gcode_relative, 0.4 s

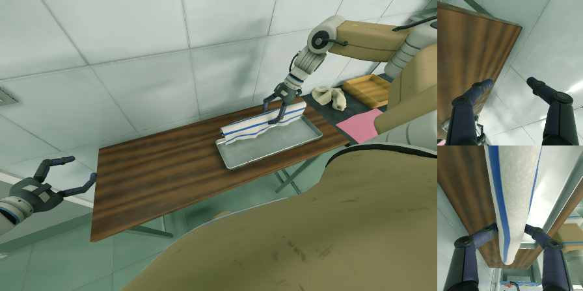R 366 -447 108, 7 35 -94, -99 17 -1, 38, tips 0 -26 146, 0 29 146. L 469 232 136, 71 -49 -51, 69 34 64, 60, tips 0 38 146, 0 -38 147. Base. Camera 79 -38 553, 49 -29 -82, -51 -86 0

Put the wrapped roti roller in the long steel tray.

T1 G91 G1 X-5.4 Y-12.7 Z-0.7 A-0.3 B0.6 C0.1 S23.9
T2 G91 G1 X0.0 Y0.0 Z0.0 A0.0 B0.0 C0.0 S60.1
